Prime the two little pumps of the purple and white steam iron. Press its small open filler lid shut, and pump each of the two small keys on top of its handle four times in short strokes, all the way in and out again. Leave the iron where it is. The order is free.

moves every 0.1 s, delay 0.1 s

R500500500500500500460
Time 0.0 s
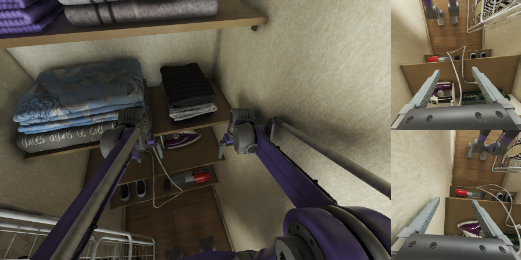C550 R542657346500600500403500476080e543553252 L455648335500600500403500476080e457554237

R498503505503500501460
R494508513508500502460
R491513521513500503460
R489517528516500504460
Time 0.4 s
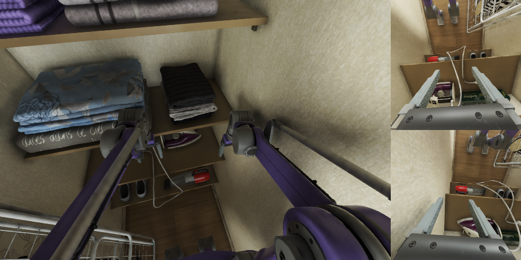C550 R540660350498600508403500476056e543553252 L455648335500600500403500476080e457554237

R487519531518500505460
R486519533519500505465
R486519534519500504500
R485520536519500504500
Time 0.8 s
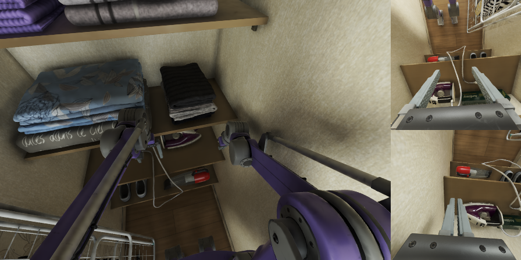C550 R535668363491593534403500476000e543553257 L455648335500600500403500476080e457554237

R484520539518500505500
R483521542518500505500
R482522544518500505500
R481521546518500505500
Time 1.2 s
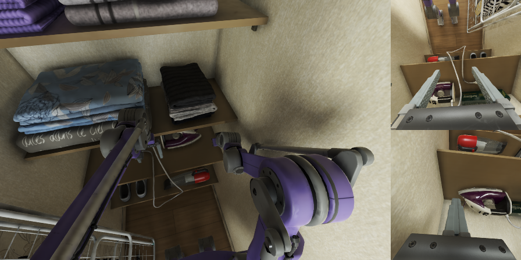C550 R526679384485577561403500476000e541560278 L455648335500600500403500476080e457554237

R481520547517500504500
R481520548516500504500
R482519543514500503500
R486516536511500502500
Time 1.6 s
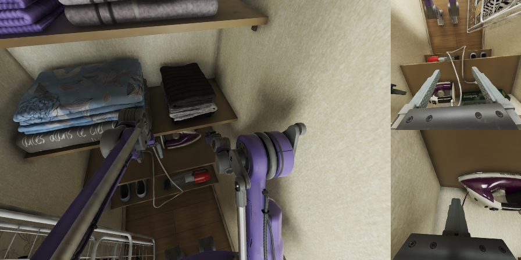C550 R519686402481561577403500476000e538571294 L455648335500600500403500476080e457554237

R491509523506500502500
R496503509502500501500
hold
hold
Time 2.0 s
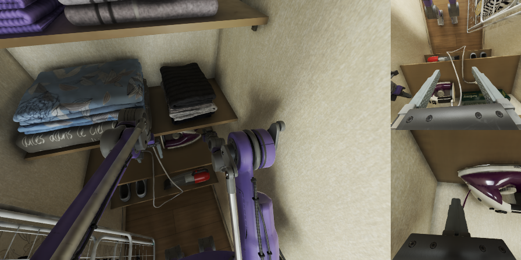C550 R516690410480555581403500476000e536580304 L455648335500600500403500476080e457554237

R500500502
R498501511
R495501520
R489498524
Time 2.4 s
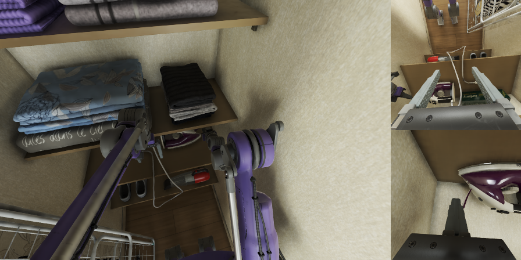C550 R515690413480555581403500476000e536580304 L455648335500600500403500476080e457554237

R484494523
R479492513
R475493503
R472497496
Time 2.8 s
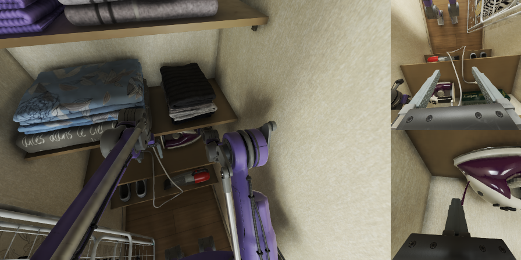C550 R507688421480555581403500476000e533582306 L455648335500600500403500476080e457554236

R472502494
R477506494
R483507496
R489507497
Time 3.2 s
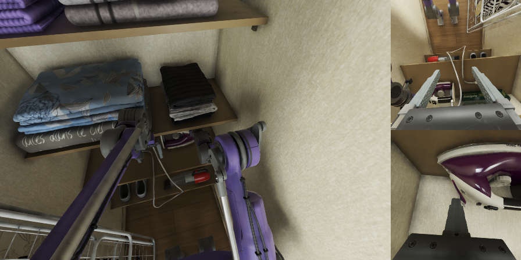C550 R497689418480555581403500476000e528583305 L455648335500600500403500476080e458554237

R494507498
R497506499
R499505500
R500503500
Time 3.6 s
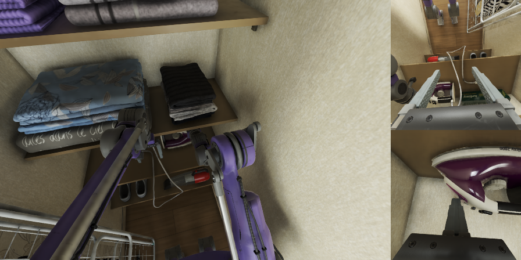C550 R494691418480554581403500476000e526585306 L455648335500600500403500476080e457554237

R500503500
hold
hold
R500494500
R498485500
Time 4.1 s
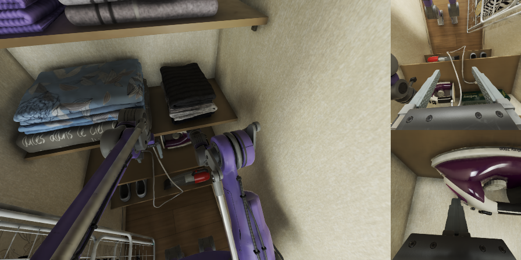C550 R494692418480554582403500476000e526586307 L455648335500600500403500476080e457554237

R489476496500496500500
R479474492500493500500
R472481490500493500500
R470490489500493500500
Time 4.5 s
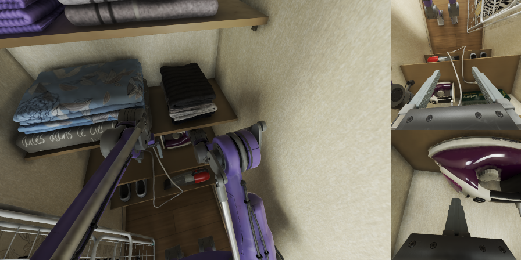C550 R488682416475555580405500470000e526578300 L455648335500600500403500476080e457554237

R474497490500494500500
R482501492500496500500
R490501496
R497500499
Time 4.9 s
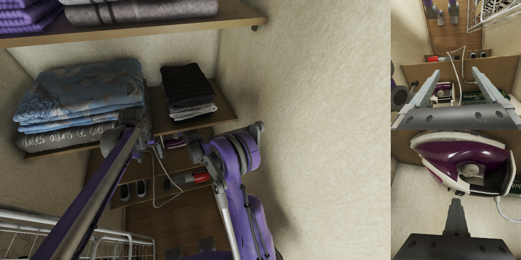C550 R478680412469555578407500463000e524578299 L455648335500600500403500476080e458554237

hold
hold
R500510500
R500517499
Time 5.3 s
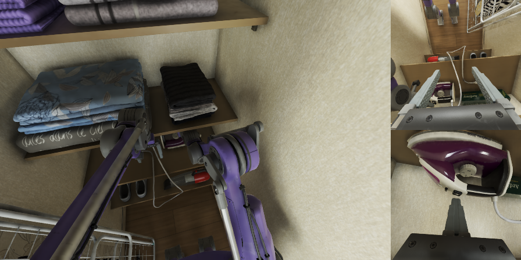C550 R477681411469555578407500463000e524578299 L455648335500600500403500476080e457554237

R500513500
R500504500
R499496500
R499491501
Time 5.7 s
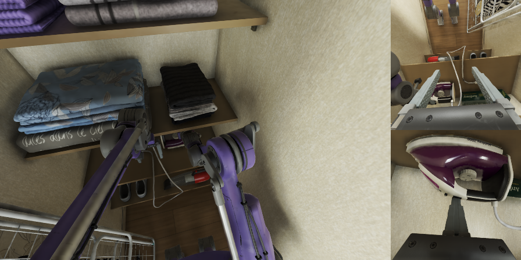C550 R477683411469554578407500463000e523580300 L455648335500600500403500476080e457554237

R500499500
R500510500
R500510500
R500504500
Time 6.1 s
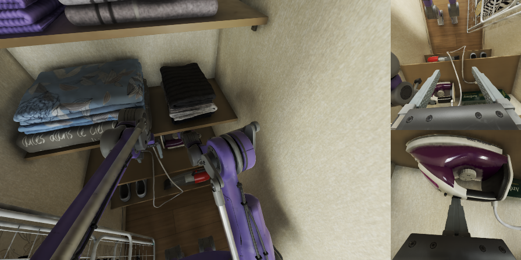C550 R477684412469554578407500463000e523580301 L455648335500600500403500476080e457554237

R499496500
R499491501
R500499501
R500510500
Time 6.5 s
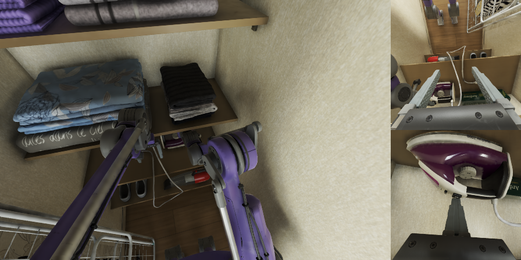C550 R477682411469555578407500463000e524579300 L455648335500600500403500476080e458554237

R500510500
R500504500
R499496500
R499491501
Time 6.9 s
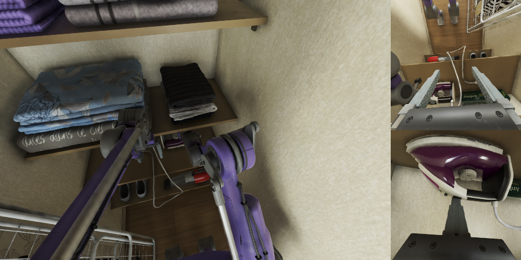C550 R478684411469554578407500463000e523580301 L455648335500600500403500476080e457554237

R499499500
R500510500
R500510500
R500504500
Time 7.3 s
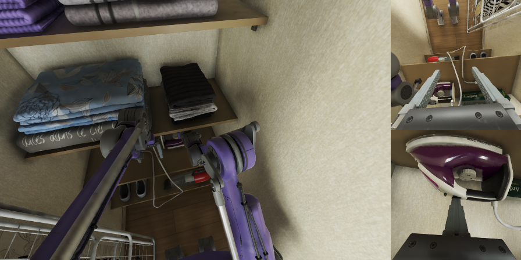C550 R477684412469554578407500463000e523580301 L455648335500600500403500476080e457554237

R499496500
R499489502
R498491509
R497496515
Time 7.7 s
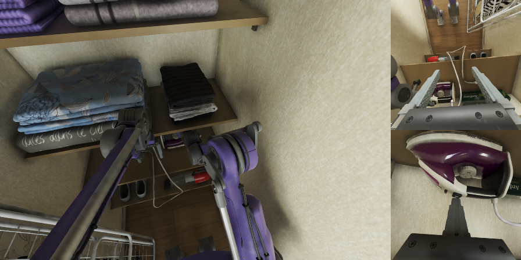C550 R477681412469555578407500463000e524579299 L455648335500600500403500476080e458554237

R497499512
hold
hold
hold
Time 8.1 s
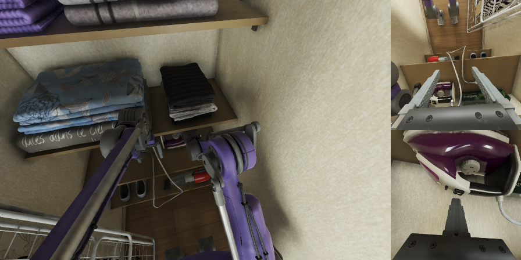C550 R476681416469555578407500463000e524580301 L455648335500600500403500476080e457554236

R500512500
R500522500
R500516501
R499509499
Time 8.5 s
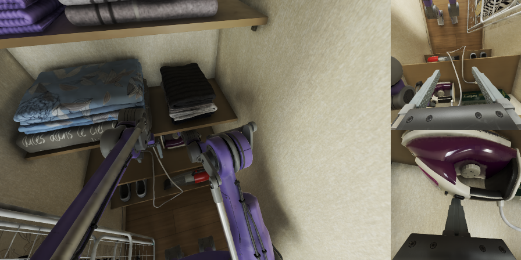C550 R477684416469553579407500463000e522583304 L454648335500600500403500476080e457554238

R498499501
R497492502
R498502501
R500515500
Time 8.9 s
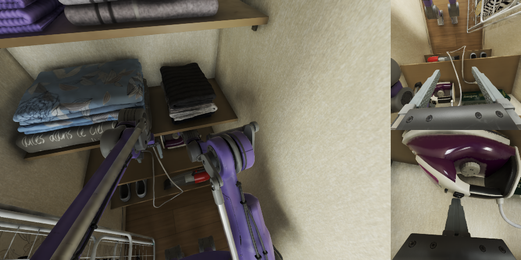C550 R476683416469554578407500463000e523581301 L455648335500600500403500476080e458554236

R500514500
R499509500
R498499501
R498492501
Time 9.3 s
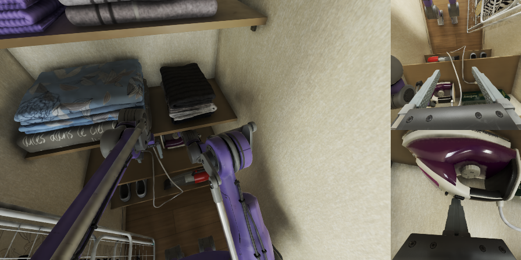C550 R477684416469553579407500463000e522583304 L455648335500600500403500476080e457554237

R498502501
R499515500
R500514500
R500509500
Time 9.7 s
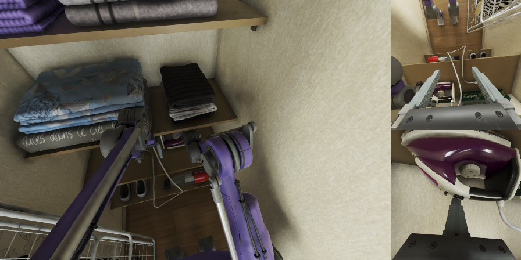C550 R476684416469553579407500463000e522583304 L454648335500600500403500476080e457554238

R498499502
R497492502
R498502501
R500515500
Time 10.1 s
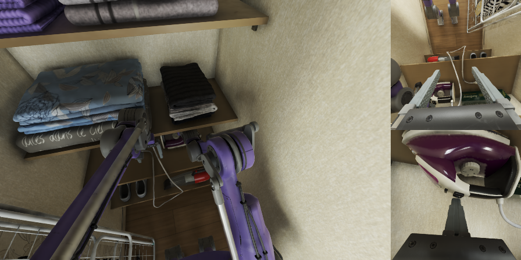C550 R476683416469554578407500463000e523581301 L455648335500600500403500476080e458554236

R501514499
R499509499
R498499502
R498490502
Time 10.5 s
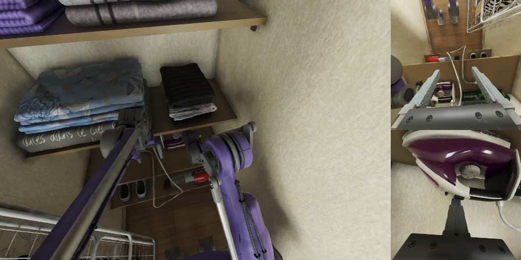C550 R476683416469553579407500463000e523582302 L455648335500600500403500476080e457554237

R499490501
hold
hold
hold
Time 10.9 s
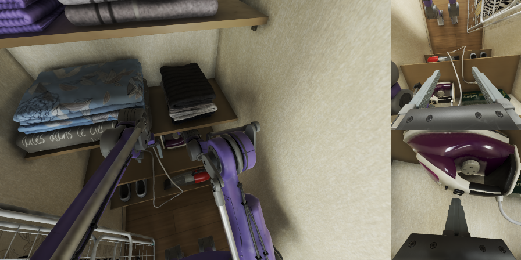C550 R476681416469555578407500463000e523580301 L455648335500600500403500476080e457554237

R504497490500500500540
R509493478500500500540
R513490468500500500540
R515490462500500500540
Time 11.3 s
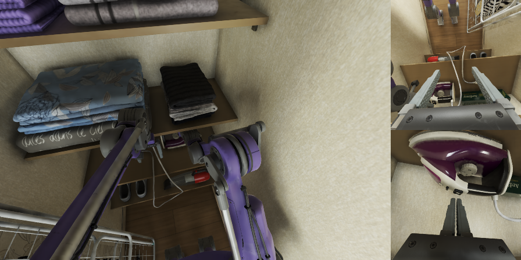C550 R479679409469555578407500463010e525577298 L455648335500600500403500476080e457554237

R517491458500500500540
R517491457500500500540
R517492457500500500534
R516493458
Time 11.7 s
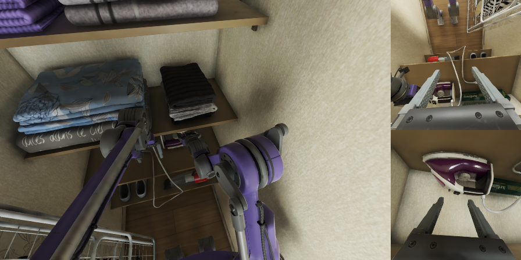C550 R487674389469554578407500463075e530566285 L455648335500600500403500476080e457554237

R514494464
R512496472
R507498485
hold
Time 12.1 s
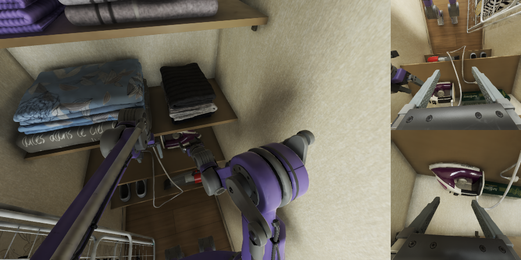C550 R492672377469554578407500463080e532562279 L455648335500600500403500476080e457554237

R500500500
hold
hold
hold
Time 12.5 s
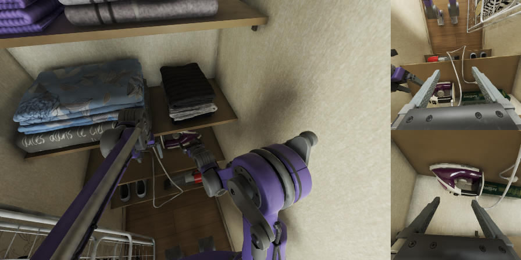C550 R492672376469554578407500463080e533561278 L455648335500600500403500476080e457554237

hold
hold
hold
hold
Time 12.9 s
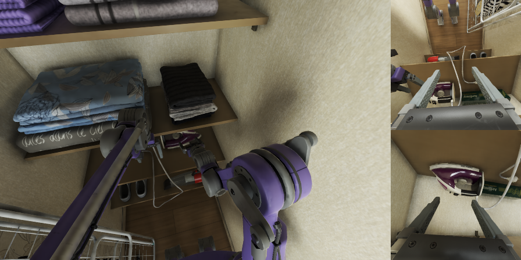C550 R492672376469554578407500463080e533561278 L455648335500600500403500476080e457554237

hold
hold
hold
hold
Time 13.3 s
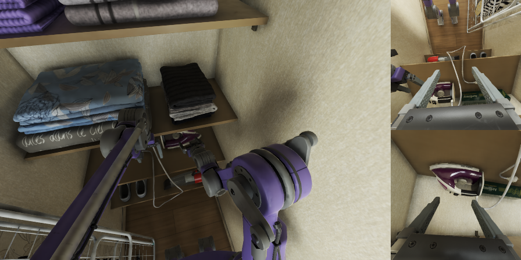C550 R492672376469554578407500463080e533561278 L455648335500600500403500476080e457554237

done
